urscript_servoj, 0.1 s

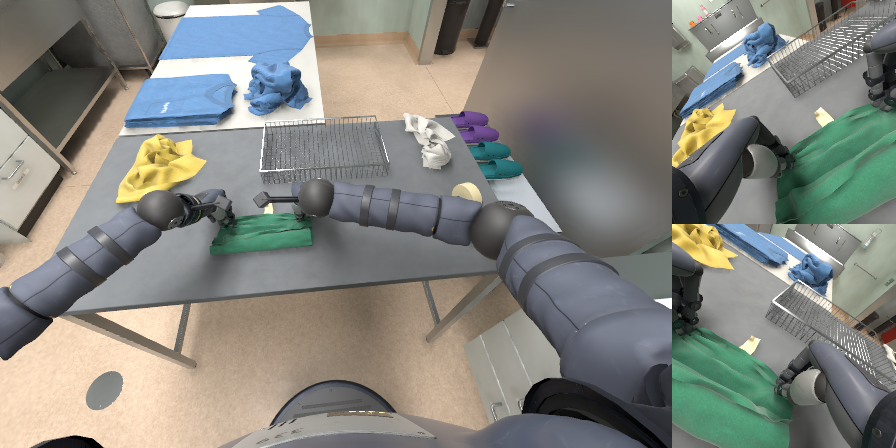R joints 58 15 -82 86 24 -65 79, 576 44 856, 3 17 -98, 100 6 4, 0, tips 14 39 125, 17 50 125, 4 50 125, -13 47 122, -27 49 109. L joints 38 48 -54 99 37 -53 48, 575 216 857, 3 -17 -98, -100 5 -4, 0, tips 14 -41 126, 19 -49 125, 4 -50 126, -13 -47 122, -28 -49 110. Torso joints 737. Base. Head -6 54. Camera 121 -8 1438, 58 -6 -81, -10 -99 0
servoj([1.0160, 0.2691, -1.4382, 1.5091, 0.4245, -1.1392, 1.3728]) # right
rq_move(255) # right
set_thumb([0.014, 0.039, 0.125]) # right
set_index([0.017, 0.050, 0.125]) # right
set_middle([0.004, 0.050, 0.125]) # right
set_ring([-0.013, 0.047, 0.122]) # right
set_little([-0.027, 0.049, 0.109]) # right
servoj([0.6574, 0.8394, -0.9372, 1.7338, 0.6474, -0.9238, 0.8369]) # left
rq_move(255) # left
set_thumb([0.014, -0.041, 0.126]) # left
set_index([0.019, -0.049, 0.125]) # left
set_middle([0.004, -0.050, 0.126]) # left
set_ring([-0.013, -0.047, 0.122]) # left
set_little([-0.028, -0.049, 0.110]) # left
set_torso([0.737])
set_base([0.000, 0.000, 0.0000])
set_head([-0.1016, 0.9478])

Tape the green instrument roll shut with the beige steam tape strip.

servoj([1.0115, 0.2663, -1.4410, 1.4978, 0.4243, -1.1315, 1.3719]) # right
set_thumb([0.017, 0.065, 0.114]) # right
set_index([0.019, 0.036, 0.120]) # right
set_middle([0.005, 0.045, 0.123]) # right
set_little([-0.028, 0.049, 0.109]) # right
servoj([0.6551, 0.8366, -0.9404, 1.7233, 0.6508, -0.9197, 0.8331]) # left
set_thumb([0.017, -0.067, 0.115]) # left
set_index([0.020, -0.035, 0.119]) # left
set_middle([0.004, -0.043, 0.123]) # left
set_ring([-0.013, -0.048, 0.122]) # left
set_little([-0.028, -0.050, 0.110]) # left
set_base([0.000, 0.000, 0.0002])
set_head([-0.1046, 0.9470])
